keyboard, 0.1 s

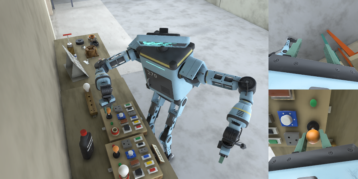R -219 1135 1153, -1 100 1, -84 0 -55, 36. L 516 1150 755, 1 100 -1, -51 0 -86, 68. Base. Camera 1258, -1 63 78, 100 2 0

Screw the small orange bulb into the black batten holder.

R> z11
